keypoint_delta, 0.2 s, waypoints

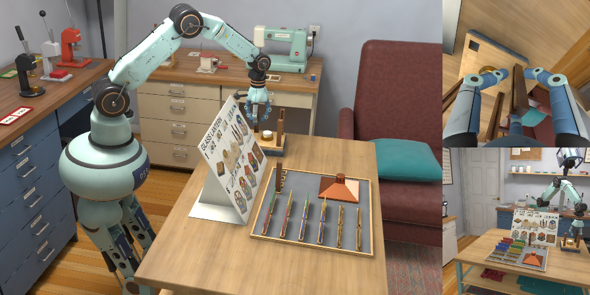R 145 820 1757, 0 100 0, 23 0 97, 32, tips 0 -24 147, 21 11 146, -21 11 146. Base. Camera 1780, 0 48 88, 100 0 0

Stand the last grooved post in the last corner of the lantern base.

R500482500499500496501500504t500501499i500500500m500499500 B500500500
